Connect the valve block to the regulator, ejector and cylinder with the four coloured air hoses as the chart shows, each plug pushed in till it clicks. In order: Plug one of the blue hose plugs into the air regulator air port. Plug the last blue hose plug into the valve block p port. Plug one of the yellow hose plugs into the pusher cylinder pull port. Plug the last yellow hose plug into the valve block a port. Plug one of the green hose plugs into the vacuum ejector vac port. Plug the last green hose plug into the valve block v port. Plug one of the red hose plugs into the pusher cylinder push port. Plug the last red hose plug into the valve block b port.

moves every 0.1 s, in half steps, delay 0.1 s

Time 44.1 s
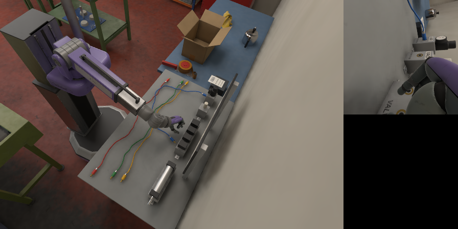C559 R540764383553579470549500587016t515524622i515572623m506537587r492531579l482532570e483717387

R437494499498516498500
R438496483496522497500
R444498472494526499500
R451500467494528499500
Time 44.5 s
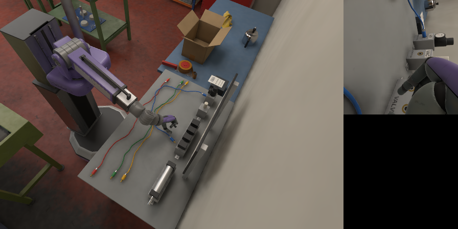C559 R529763382550578462559501580016t515523622i515572623m506537587r492531579l482532570e471716391

R459502468496526499500
R466502474496522499500
R477500484496514499500
hold
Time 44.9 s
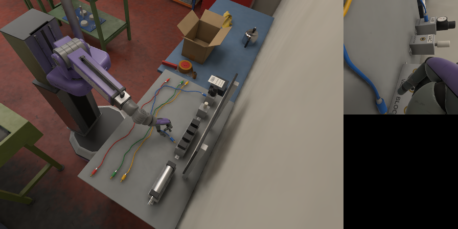C559 R521764375543576452572503569016t515523622i515572623m506537587r492531579l482532570e462716393

R496498497
hold
hold
R511506496t500502500i500497500
R526516492
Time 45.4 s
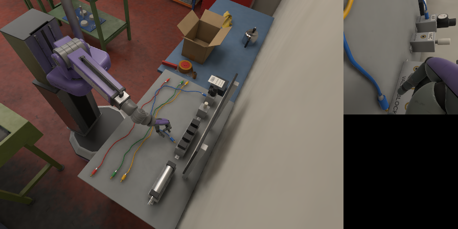C559 R520764375543576451573503568015t515524622i515572623m506537587r492531579l482532570e462717394

R537528486i500498500
R539536485
R531538487
R520532491
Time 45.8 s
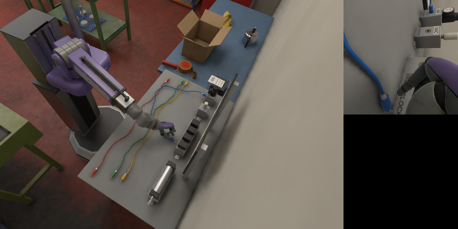C559 R527770372543576451573503568013t515525622i515570623m506537587r492531579l482532570e468721391

R509524496
R503518496
hold
R498502500
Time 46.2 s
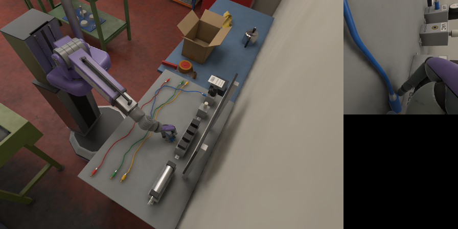C559 R530775371543576451573503568013t515525622i515570623m506537587r492531579l482532570e471726389

hold
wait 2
Rt500503500i501494499
Rt500504500i501493499
hold
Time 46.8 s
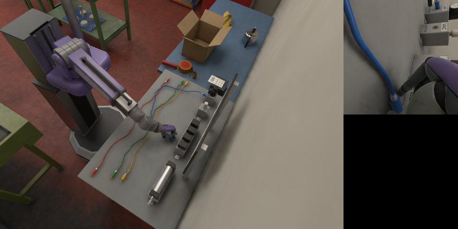C559 R529775371543576451573503568010t515527622i516566623m506537587r492531579l482532570e471726389

Rt500504500i499500500
Rt499504500
hold
Rt500504500i500499500
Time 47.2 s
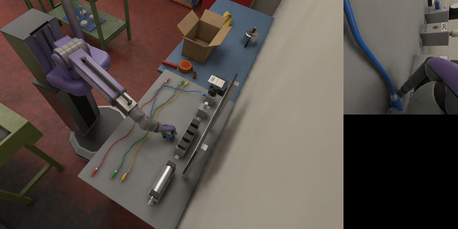C559 R529775371543576451573503568004t515532622i515565622m506537587r492531579l482532570e471726389

Rt500504500
Rt500504500
Rt500499500i501497499
Rt501503499i501496500r500500499
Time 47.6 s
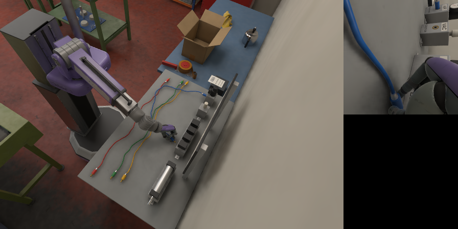C559 R529775371543576451573503568001t515534622i515564623m506537587r492531579l482532570e471726389

Rt502513495i502487497m500498497r500499496l501500498
Rt503523490i503479494m501498496l502499496
Rt503525489i504476492m501498496r500499496
R493482507500496500500i504475491m500498496r500499496l502499496
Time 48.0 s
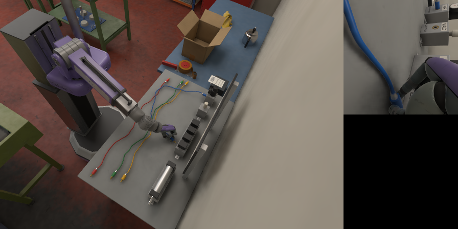C559 R529775371543576451573503568000t515536621i516562622m506535584r492531576l483531568e471726389

R482454523500494500500i503474491m500498496r500499496l501499496
R470436541500488500500t504519492i498477492m500499496r500499496l501499496
R467432559502482498500t506516494i499482494m500499496r500499496l501499496
R485438562502476498500t507520492i502481494m500499496r500499496l501500496
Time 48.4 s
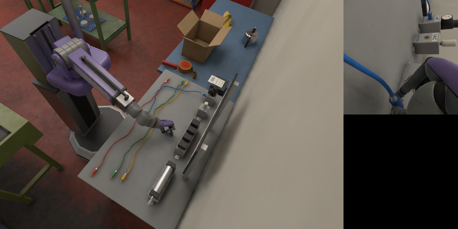C559 R525764379547576454567503574000t513536621i518561622m507533579r492529571l484530562e465717394

R520442556502472498500t507522490i502478492m500499496r500499496
R548452541502472498500t506525488i503476491m500499496r500499496
R561466523503476496500m500499496r500499496l500501498
R556478506503482496500i499475491m500500496r500500496
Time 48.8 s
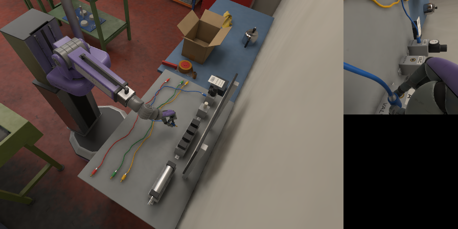C559 R532755388555575464553501585000t514537621i524560622m507532574r492528567l484530558e472710395

R540490495t507524488i496475490
R522496492500496498500
Rt510524489i500475491m500500498r500500497
R500498498
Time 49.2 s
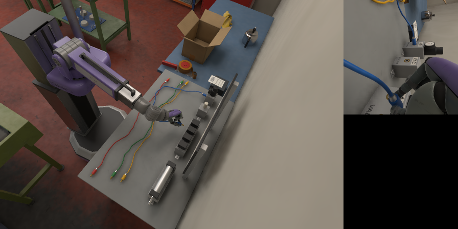C559 R538754387557575467549500587000t514536621i518561622m507532571r492528565l483531557e478709392

Rt508525488i502477491
hold
hold
Rt503526488i500476491
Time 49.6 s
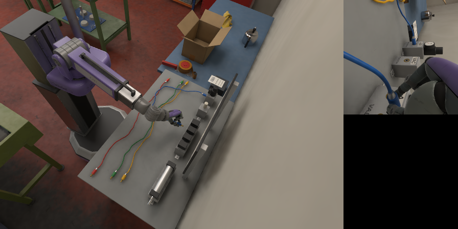C559 R538753387558575467549500587000t519535622i521561622m507532570r492528564l483531557e478709392

hold
hold
Ri505476492
hold
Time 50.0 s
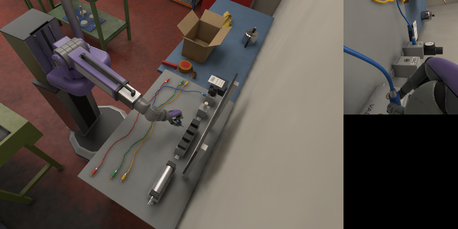C559 R538754387558575467549500587000t520537622i516562622m507532570r492528564l483531557e478709392

Rt501523489
R498500498500498500500
R501512494500492500500t500522490i504477493
R504528489500486500500
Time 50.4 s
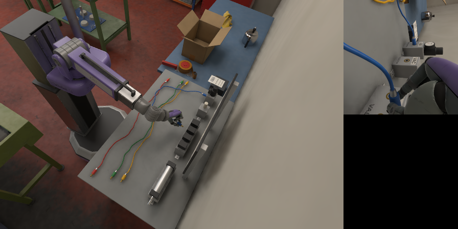C559 R538754387558575468548500588000t520537622i516562622m507532570r492528564l483531557e478710392

R504540487500482500500t500521490i504479493
R504540487502480500500
R502532488500484500500t500521490
R502524490500488500500t500520491
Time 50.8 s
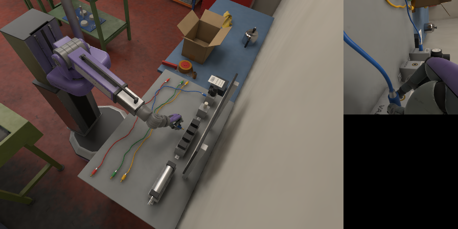C559 R540762385562575476536500593000t518536622i518562622m507532570r492528564l483531557e481716385

R501512496
Rt501517493i500481494
R498498500t502511496i499487497l501500500
Rt502508497i499490497
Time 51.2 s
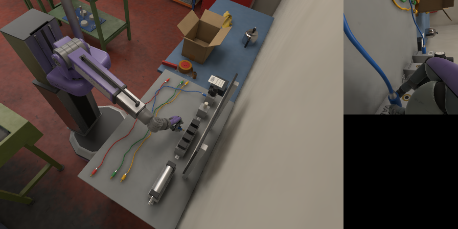C559 R540764384563575478533500594000t516536622i517563622m507532570r492528564l483531557e483719382

Ri500490498
Rt501510496i500492498l500500501
hold
hold
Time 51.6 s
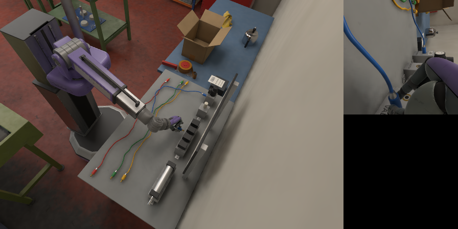C559 R540764384562575478533500594000t517535622i516562622m507532570r492528564l483531556e483719382

R498498500500510502500
R496498499502518502500
R496496501500520500500t500509497i501491498r499501499
R498496500500516500500
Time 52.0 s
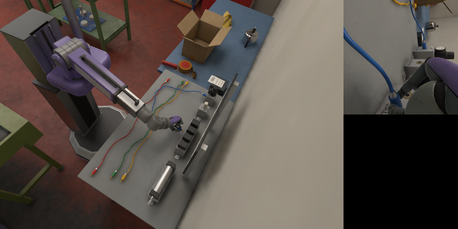C559 R540764384560576473540500591000t517536622i516563622m507532570r492528564l483531557e482718384

R503498496500510500500
R507498493
R510498492
R510498492
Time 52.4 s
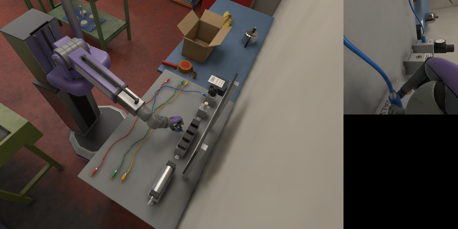C559 R541764383558576470546500589000t517536622i516563622m507532570r492529564l483531557e481718386

R507498493
R505498495
R503498496
Rt499510497i501489498
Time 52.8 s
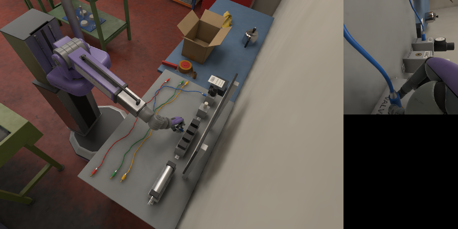C559 R543764382558576470546500589000t517536622i516563622m507532570r492529564l483531557e483718385

R500498498
Rt499512496i502487497
Rt500515494i502486496
Rt500517493i502484496
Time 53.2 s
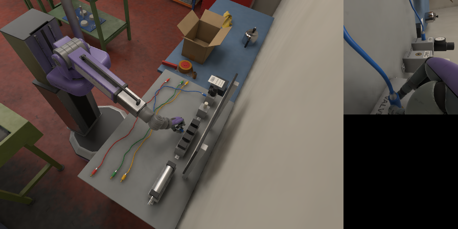C559 R543764382558576470546500589000t516535622i516561622m507532570r492529564l483531557e483718385

R500500500t502527487i505474491m500500501l501500501
Rt504535480i507464483
R502502500t504536479
R505502497500498500500t504538478i507464482
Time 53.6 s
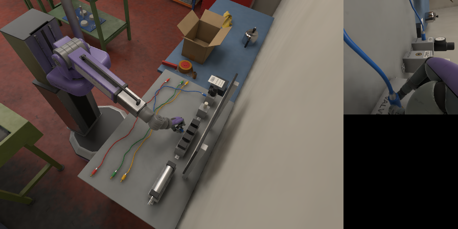C559 R543764382558576470546500589000t516536622i516560622m507532570r492529564l483531557e484718385

R509500494500496500500m500500499
R516500489500494500500t504537479i507463482
R518500489
R512500492
